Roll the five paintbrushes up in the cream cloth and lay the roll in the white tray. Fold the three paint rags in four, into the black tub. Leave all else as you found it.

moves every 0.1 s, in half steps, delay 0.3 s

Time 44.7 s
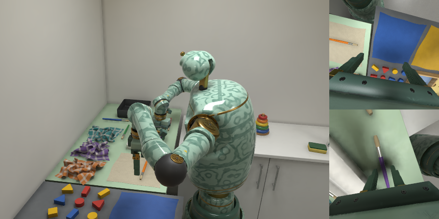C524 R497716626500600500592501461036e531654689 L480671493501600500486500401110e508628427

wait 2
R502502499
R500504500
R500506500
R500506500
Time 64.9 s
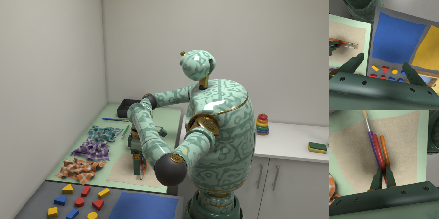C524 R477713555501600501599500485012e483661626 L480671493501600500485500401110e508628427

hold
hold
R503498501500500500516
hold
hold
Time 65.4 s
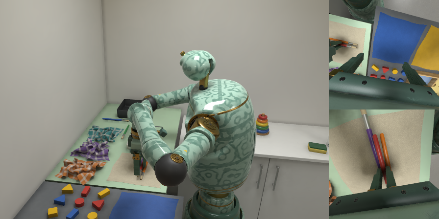C524 R477715555500600500599500485012e483661626 L480671493501600500485500401110e508628427

R500500500
hold
hold
hold
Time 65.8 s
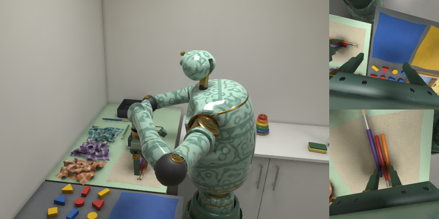C524 R477714555500600500599500485028e483661626 L480671493501600500486500401110e508628427

R501492504
R501484510
R502480518498498501500
R502478527
R502484539
R502490552
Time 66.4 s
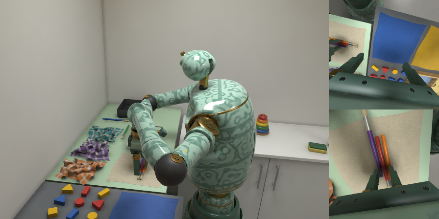C524 R477713556500600500599500485028e483660627 L480671493501600500485500401110e508628427

R502496560
R503498564
R503500564
R505502561
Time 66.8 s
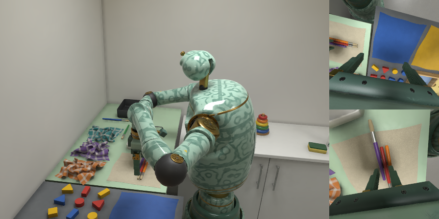C524 R477710564500600499599500486028e484658636 L480671493501600500485500401110e508628426

R503508556
R502514546
R501524531
R503530516
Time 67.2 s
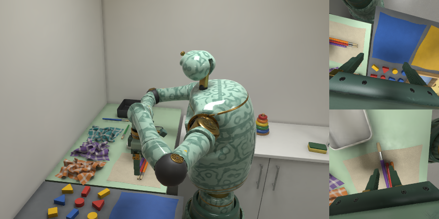C524 R478710578500600499599500486028e489658651 L480671493501600500485500401110e508628426

R502528506
R501522504
R501512502
hold
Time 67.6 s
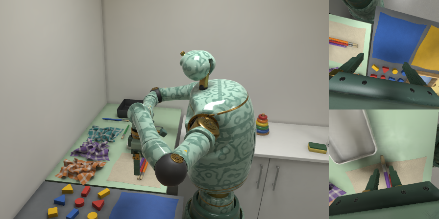C524 R478714584500600499599500486028e492660655 L480671493501600500486500401110e508628426

hold
hold
hold
hold
R502498499
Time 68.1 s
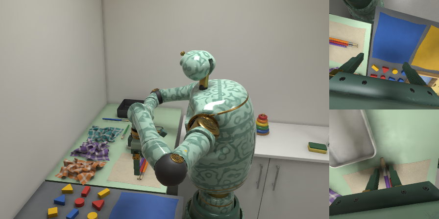C524 R478718584500600500599500486028e492661655 L480671493501600500485500401110e508628427

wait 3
R500500500500500500495
hold
R500500500500500500495
hold
R500500500500500500495
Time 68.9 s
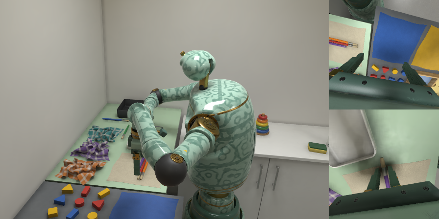C524 R478718584500600500599500486023e492661655 L480671493501600500485500401110e508628427

hold
R500498500500500500496
hold
R500498500500500500497
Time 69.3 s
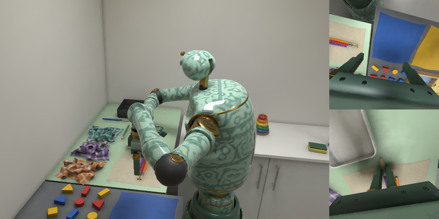C524 R478718584500600500599500486013e492661655 L480671493501600500485500401110e508628427

R502500499500500500497
R503500501501500502497
R503500501501500502505
hold
R500498500
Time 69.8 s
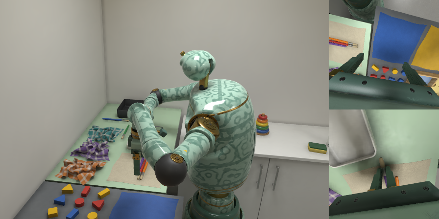C524 R478718584500600500599500486012e492661655 L480671493501600500486500401110e508628427

R500494500
R499488498499502498500
R501482496
R500478494
R499482484
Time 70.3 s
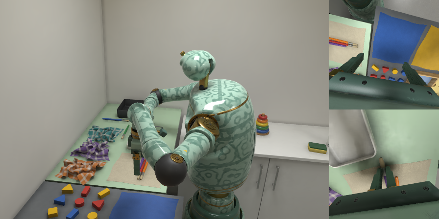C524 R478717584500600500599500486012e492661655 L480671493501600500485500401110e508628427

R495488472
R494494462
R494496460
R496498459
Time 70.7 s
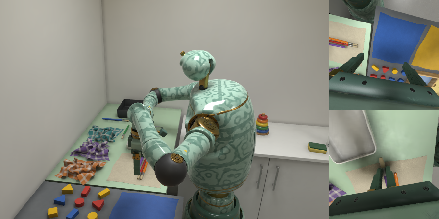C524 R478714583500600500599500485012e491659653 L480671493501600500485500401110e508628427

R496500459
R496504466
R497506476
R500506485
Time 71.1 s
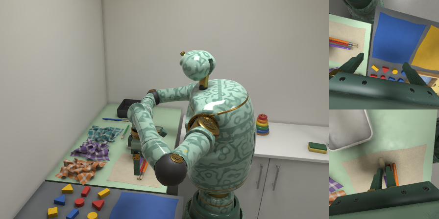C524 R477713573501600500599499485012e486660643 L480671493501600500485500401110e508628427

R500506492
R501504496
hold
hold
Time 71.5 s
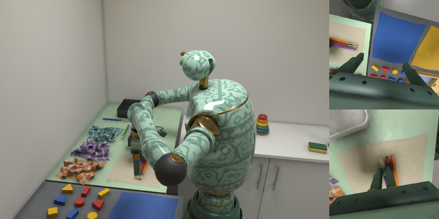C524 R476714569501600500599499485012e486660640 L480671493501600500485500401110e508628427

hold
R500498500500500500516
hold
hold
hold
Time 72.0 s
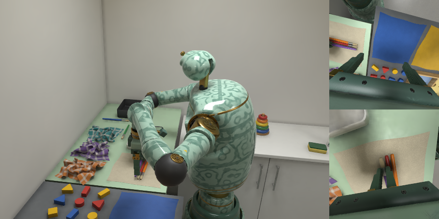C524 R476715568500600500599500485012e485661640 L480671493501600500485500401110e508628427

hold
hold
R500486500
R501472502
R499458504
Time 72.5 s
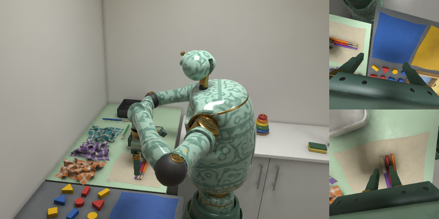C524 R476714568500600500599500485028e485661639 L480671493501600500486500401110e508628427

R497450511
R489454533
R480468557
R472482576
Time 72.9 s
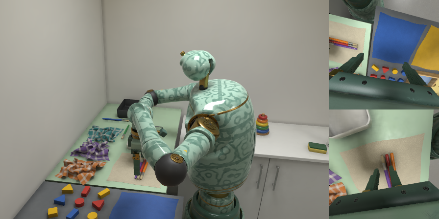C524 R476708569500600500599500485028e485658640 L480671493501600500486500401110e508628427

R468494585500498500500
R466498592
R467498594502498499500
R465498595
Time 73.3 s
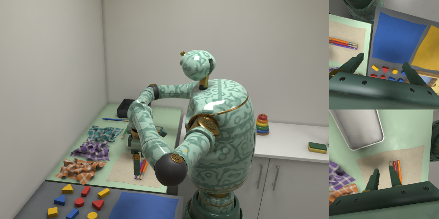C524 R471702581500600499599500485028e487652649 L480671493501600500485500401110e508628426

R466500591
R466500592501498502500
R467500594
R464500593
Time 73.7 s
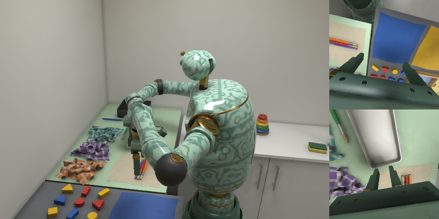C524 R463702601501600500599499486028e495649664 L480671493501600500485500401110e508628426

R466500591
R466498592502498499500
R466498592
R467502590
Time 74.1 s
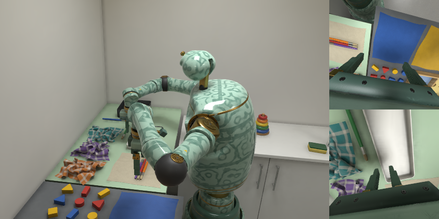C524 R456702620500600499599500487028e503647673 L480671493501600500486500401110e508628426

R470506583501498502500
R476516564
R485528538
R493532519
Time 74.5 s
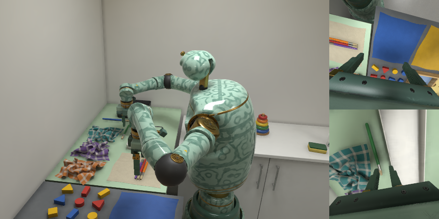C524 R449703640501600500599499489028e508645678 L480671493501600500486500401110e508628426

R498528507
R501516502
hold
hold
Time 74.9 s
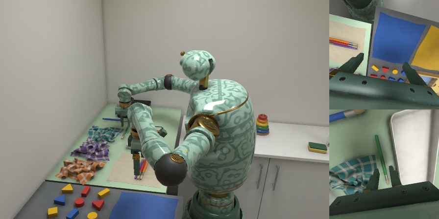C524 R446708647500600500599500489028e510647679 L480671493501600500486500401110e508628426

hold
R501504502500500500497
R501508502
R503514501
R503516503
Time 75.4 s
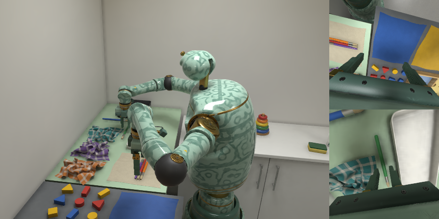C524 R446710647500600500599500489025e510648679 L480671493501600500485500401110e508628427

R504518505
R504518505
R503516503
R503510501
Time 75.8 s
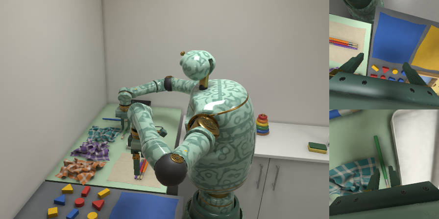C524 R446714648500600500599500489025e510649679 L480671493501600500485500401110e508628427

hold
hold
hold
R500502500
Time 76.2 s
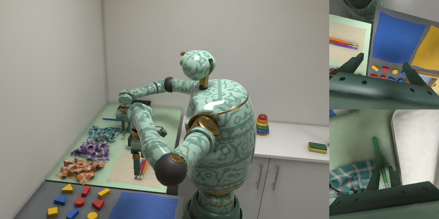C524 R447716649500600500599500489025e511651679 L480671493501600500485500401110e508628427

R500504500
R502506499
R502506499
R500506500
R500506500
R502506499
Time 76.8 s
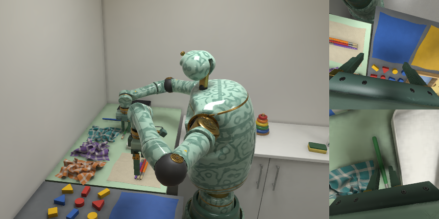C524 R447717648500600500599500489025e511651679 L480671493501600500486500401110e508628427

R502506499
R500506500
R500498500
hold
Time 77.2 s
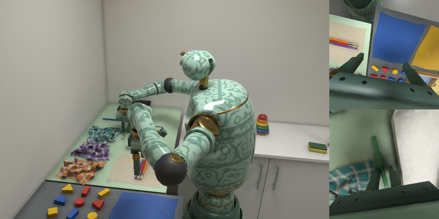C524 R447719648500600500599500489025e511652679 L480671493501600500485500401110e508628427

hold
hold
hold
hold
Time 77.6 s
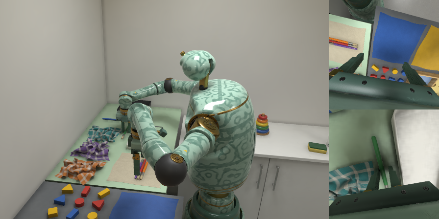C524 R447718648500600500599500489025e511652679 L480671493501600500485500401110e508628427

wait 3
R503498501500500500495
hold
R500498500500500500495
hold
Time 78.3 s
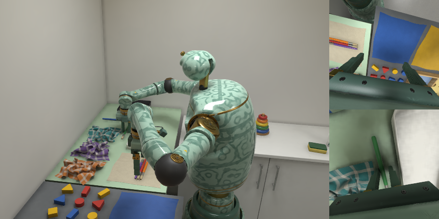C524 R447718649500600500599500489020e511652679 L480671493501600500485500401110e508628427

R500498500500500500495
hold
R502498499500500500497
hold
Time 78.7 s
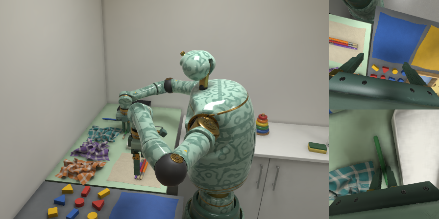C524 R447718649500600500599500489012e511652679 L480671493501600500486500401110e508628427

R500500500500500500497
R500500500500500500497
R502500499500500500497
R502498499500500500497
R500498500500500500497
R500498500500500500497
R500500500500500500497
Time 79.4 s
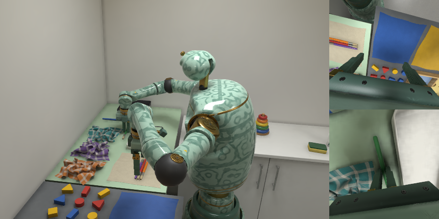C524 R447718648500600500599500489012e511652679 L480671493501600500485500401110e508628427

R502500499500500500497
R502498499500500500497
R502498499500500500505
R501492502
R501480502
R500464500
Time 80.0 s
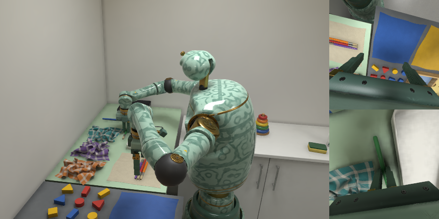C524 R447718648500600500599500489012e511652679 L480671493501600500485500401110e508628427

R502448499
R505438494
R506432486
R512442465500500500500
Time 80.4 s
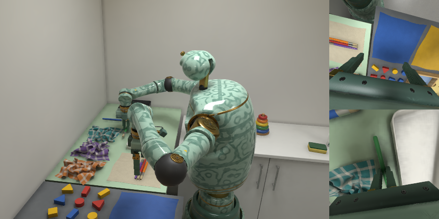C524 R447711649500600500599500489012e511649680 L480671493501600500486500401110e508628427

R522464443
R528484424500502500500
R530496415
R533500410
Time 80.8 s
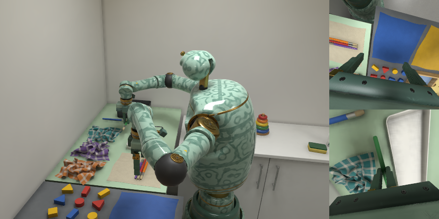C524 R449701644500600500599500489012e511644680 L480671493501600500486500401110e508628427

R533500410
R533500412
R533500412498502501500
R533500410
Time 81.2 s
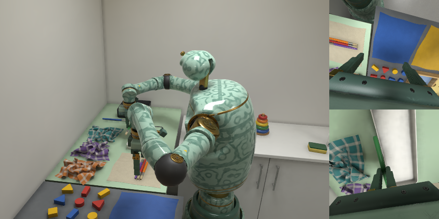C524 R455700626500600501599500488012e507645677 L480671493501600500486500401110e508628427

R531500411
R533502410
R533500410
R533500412500502500500
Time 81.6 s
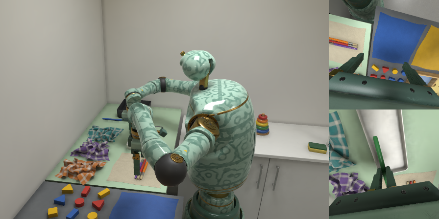C524 R461700607499600500599501487012e500648670 L480671493501600500485500401110e508628427

R533500410
R533500410
R534500409
R533502412498502501500
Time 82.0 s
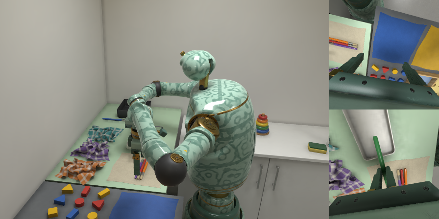C524 R468700588499600501599501486012e491650658 L480671493501600500485500401110e508628427

R531502413
R529510420
R524524430
R518538450
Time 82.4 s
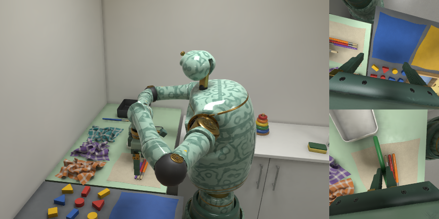C524 R475701567499600500599501485012e483653638 L480671493501600500486500401110e508628427

R508548472
R502548487
R500538494
R501526496
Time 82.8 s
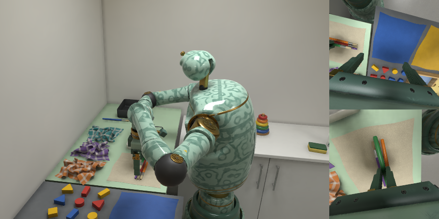C524 R479707556499600500599501485012e482657628 L480671493501600500485500401110e508628427

hold
hold
R501498502
hold
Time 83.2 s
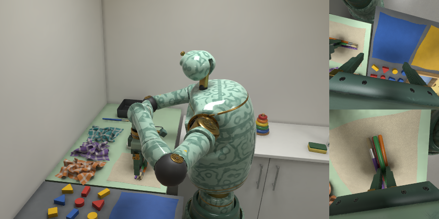C524 R479714555499600500599501485012e483662627 L480671493501600500485500401110e508628427

R500500500
R500502500
R500504500500500500516
hold
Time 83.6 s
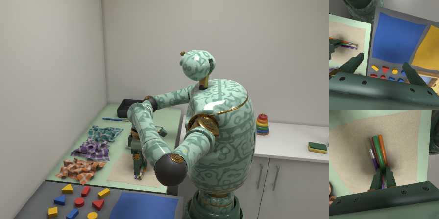C524 R479714555499600500599501485012e483662627 L480671493501600500486500401110e508628427

hold
hold
hold
hold
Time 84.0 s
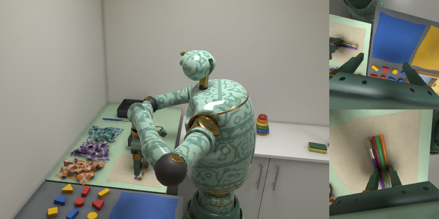C524 R479715555499600500599501485028e483663627 L480671493501600500486500401110e508628427

R500486500
R500470500
R503454501
R501446504
R495440516502496499500
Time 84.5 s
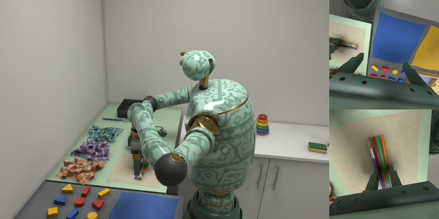C524 R479712555499600500599501485028e483661627 L480671493501600500485500401110e508628427

R489446533502490499500
R479464555503482501500
R473482575503474501500
R469494587503470501500
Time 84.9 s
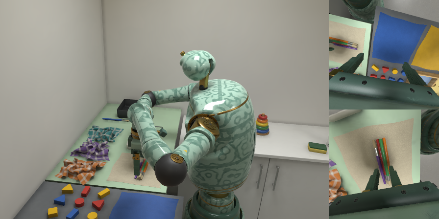C524 R478701558499600500599501489028e481653630 L480671493501600500485500401110e508628427

R467498590503468501500
R467500590505468503500
R467498590505470503500
R467500590504470501500
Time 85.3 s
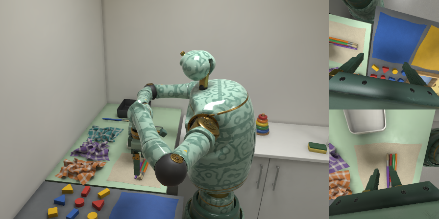C524 R472698573498600501600502506028e483649641 L480671493501600500485500401110e508628426

R466498591504470501503
R466500591505468503500
R466498591503468503500
R467498590503470503500
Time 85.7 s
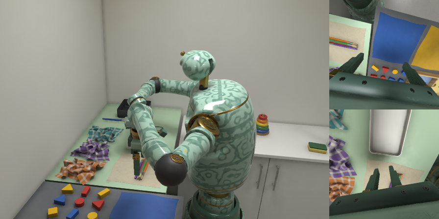C524 R465698592496600503596503529029e489644657 L480671493501600500486500401110e508628426

R467498590503470503500
R467500590505470503500
R467500590505468503500
R465498589503468503500
